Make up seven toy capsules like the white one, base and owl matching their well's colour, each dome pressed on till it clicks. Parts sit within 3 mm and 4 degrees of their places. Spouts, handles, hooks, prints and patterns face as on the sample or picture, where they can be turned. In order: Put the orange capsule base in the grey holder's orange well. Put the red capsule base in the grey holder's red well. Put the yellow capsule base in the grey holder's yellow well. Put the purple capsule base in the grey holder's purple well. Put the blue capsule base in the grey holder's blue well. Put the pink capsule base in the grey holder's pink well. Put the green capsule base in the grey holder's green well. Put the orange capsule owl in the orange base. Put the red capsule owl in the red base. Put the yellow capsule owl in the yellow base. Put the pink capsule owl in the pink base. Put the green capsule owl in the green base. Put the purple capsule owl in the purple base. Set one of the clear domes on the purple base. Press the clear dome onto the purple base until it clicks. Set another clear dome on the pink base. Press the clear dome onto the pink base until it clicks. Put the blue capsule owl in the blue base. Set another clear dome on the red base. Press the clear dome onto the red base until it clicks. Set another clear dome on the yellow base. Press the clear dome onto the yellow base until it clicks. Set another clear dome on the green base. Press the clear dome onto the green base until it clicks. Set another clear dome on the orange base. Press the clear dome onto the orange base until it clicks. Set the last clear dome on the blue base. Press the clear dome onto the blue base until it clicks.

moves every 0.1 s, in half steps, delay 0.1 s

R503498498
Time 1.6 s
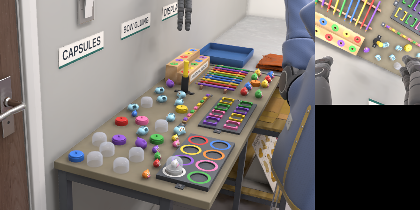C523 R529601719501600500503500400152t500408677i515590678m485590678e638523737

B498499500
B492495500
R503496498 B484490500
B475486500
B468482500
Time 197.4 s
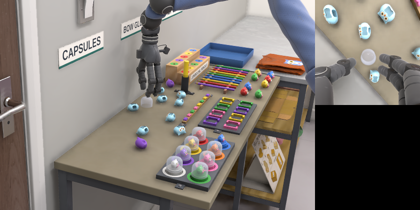C523 R497655664500600500546500411051t500462677i515536678m485536678e605550691

R501518497
R502526499
R502530499
R503528501
R503520501t500504500i500495500m500495500
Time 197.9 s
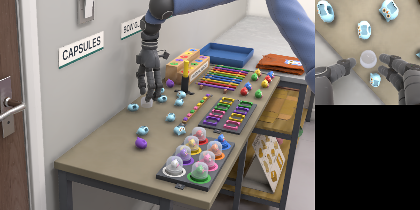C523 R497662664500600500546500411051t500462677i515536678m485536678e603554693

R502510499t500508500i500493500m500493500
R502506499t500504499i500497499m500497499
Rt500503500i500497500m500497500
Rt500505500i500495500m500495500
Rt500504500i500496500m500495500
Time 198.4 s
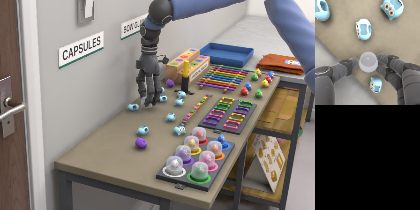C523 R497665664500600500546500411040t500468676i515530678m485531678e603555694

Rt500499500i500495500m500499500
Rt500502499i500498499m500498499
Rt500506499i500496499m500496499
Rt500510497i500496498m500494498
hold
Ri500494499
Rt500508498m500494499
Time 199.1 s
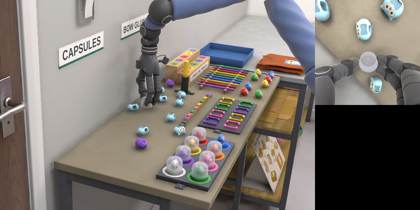C523 R497665664500600500546500411036t500470676i515529678m485529678e603555694

Ri500493499
R504494499
R503484498
R506472494
R517460479
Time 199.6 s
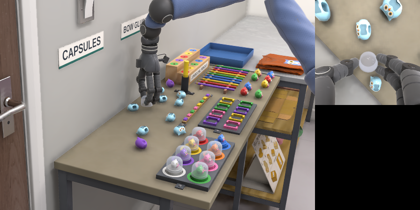C523 R497662663500600500546500411036t500470676i515529678m485529678e603554693

R532452457
R548458434
R559472415
R564484409
R566488408e511498502
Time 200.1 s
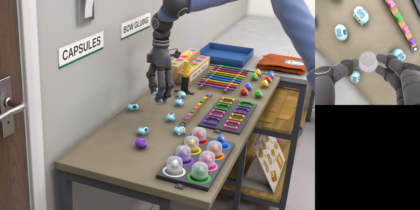C523 R511654645499600501546501411036t500470676i515529678m485529678e610550693

R564488409e507498500
R565488406e503500501
R565490406e497502502
R566490405e493502500
R565490406496500498500e489502495
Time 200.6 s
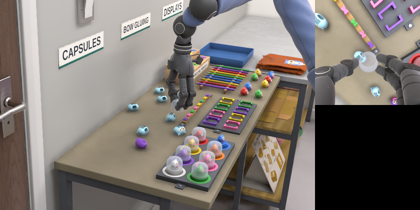C523 R526652623499600501546502411036t500470676i515529678m485529678e612548692

R565490406
R565488406
R566488405
R566490405
R563490407
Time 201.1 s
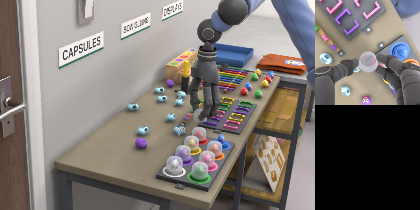C523 R546649596499600501545502411036t500470676i515529678m485529678e608545687

R559492415e475488473
R550496428e477490477
R536504449e478502488
R520510472
R509506489
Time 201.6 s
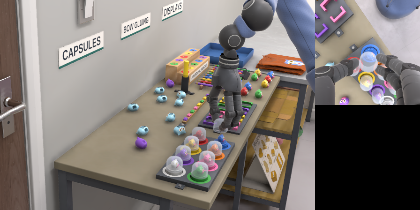C523 R557650581499600501545501411036t500470676i515529678m485529678e604542680

R505500497
hold
R502498499499500498500
R502500499
R502514499
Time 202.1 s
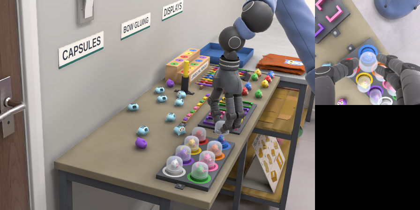C523 R558650580500600500545500411036t500470676i515529678m485529678e603543681

R504526499
R504532499
R502532499
R502524499
R503512501
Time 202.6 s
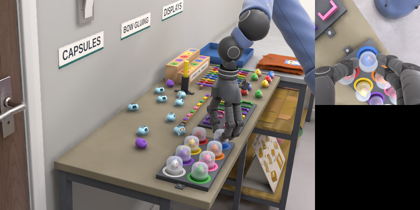C523 R558658580500600500545500411036t500470676i515529678m485529678e597546681

R503502501
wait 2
R503498501t500504499i500497499m500497499
Rt500501500i500499500m500499500
Rt500498500i500502500m500502500
Rt500497500i500503500m500503500
Rt500497500i500503500m500504500
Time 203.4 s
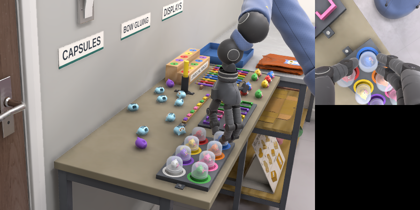C523 R558659580500600500545500411040t500468677i515530678m485531678e597547681

hold
Ri500502500
hold
R503492498
R503482498
R503474501t500508500i500491500m500491500
R503474501t500512500i500487500m500487500
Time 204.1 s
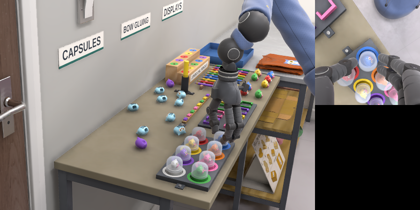C523 R558657580500600500545500411045t500466677i515533678m485533678e599546681

R503478501t500512500i500487500m500487500
R502484499t500501499i500498499m500498499
R502488499t500504499i500496499m500496499
Rt500503500i500496500m500496500
Rt500503500m500496500
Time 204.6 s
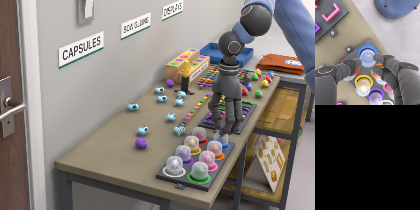C523 R558653580500600500545500411024t500476676i515522678m485523678e601544681

R503496501t500503501m500496500
Rt500501500i500498500m500498500
R502498499t500505499i500497499m500496499
R502502499t500501500i500498500m500499500
R503504501t500503499i500497499m500498499
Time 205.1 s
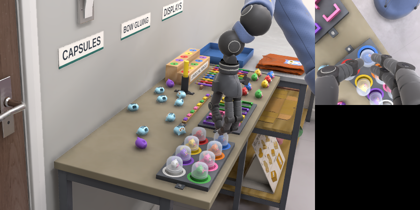C523 R558653580500600500545500411012t500482676i515516678m485517678e601544681

R503504501t500500501i500501500m500501500
R503504501
R503508501t500499501m500501501
R503512501i500502501
R503516501i500503502
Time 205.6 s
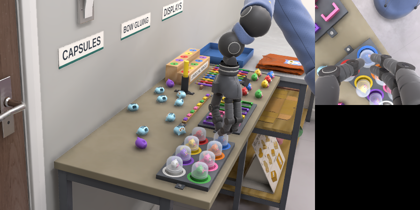C523 R558654580500600499545499411011t500482677i515515677m485516677e600545682

R503520501
R501522502m500502502
R501526502i500505503
Rm500504503
R502526503i500507504
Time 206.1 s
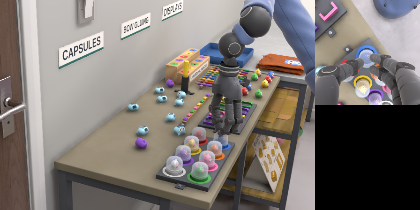C523 R558655580500600499546499411011t500481677i515514676m485514676e599546682

Ri500507505m500505504
Ri500508505
Rt500501499m500506504
R502522503i500509505m500507504
R502514503t500502499i500510506m500507505
R501504502t500493499i500519505m500516504
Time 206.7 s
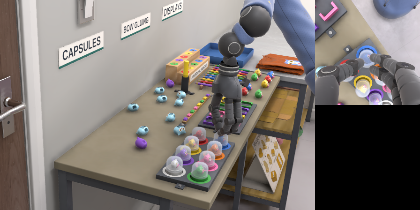C523 R558654580500600498545498411011t500482676i515515677m485515677e600546683

R503496501t500492501i500521505m500518504
R504492495t500492501i500520503m500517502
R504484485t500487501i500512499m500513499
R504476471501500502500t500481500i500511496m500513497e485492481
R503468455t500481500i500509497m500511498e463502477
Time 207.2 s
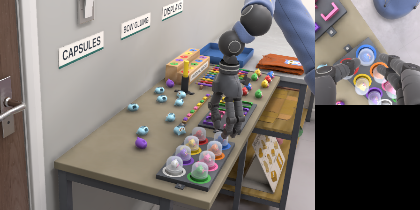C523 R558651577500600500545500411049t500466677i515538680m485537680e599544679

R504458437i500507498e464490461
R504450423m500504499
R505444415e472472437
R504444416e461486442
R502452424e472484444
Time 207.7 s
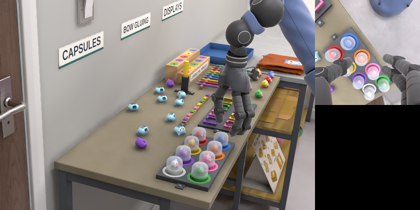C523 R559638557500600501545501411068t500454677i515545678m485545678e592537663

R501462434
R504476452
R503492472
R504502488
R502502496
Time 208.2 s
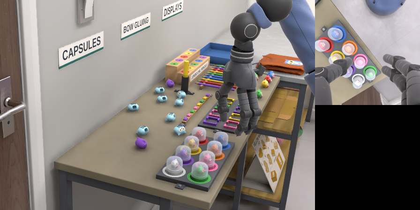C523 R559634545500600500545500411068t500454677i515545678m485545678e590532653

hold
hold
hold
R497500492e482510498
R492502481e466516489
R487506466e453520473
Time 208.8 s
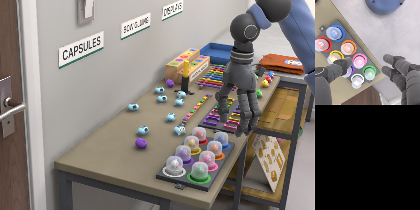C523 R559634544500600500545500411068t500454677i515545678m485545678e589533652

R483508456e458512463
R484508462
R491504475
R498500489
hold
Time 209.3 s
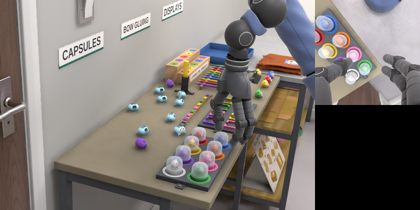C523 R555636535500600500545500411068t500454677i515545678m485545678e582534643

hold
hold
hold
hold
hold
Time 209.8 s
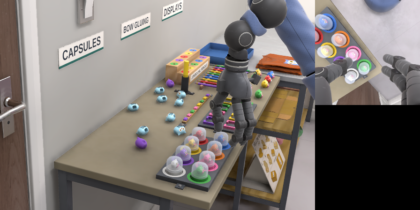C523 R554636535500600500545500411068t500454677i515545678m485545678e581534643

hold
hold
hold
hold
hold
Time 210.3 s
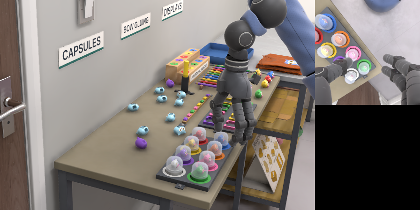C523 R554636535500600500545500411068t500454677i515545678m485545678e581534643

done
